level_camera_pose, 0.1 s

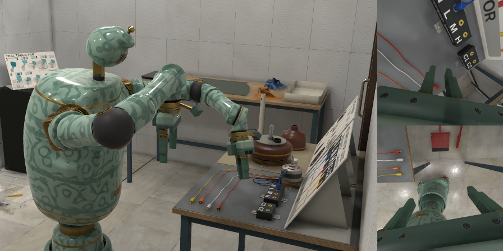R -45 444 1207, 0 100 0, -18 0 -98, 110. L 208 608 1429, 14 94 -32, 36 -35 -87, 21. Base. Camera 1519, 1 29 96, 100 -3 0
R489611552500600500482500402110 L552652607514594468536465413021 B500500500

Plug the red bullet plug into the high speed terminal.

L544653601500592460557467425021
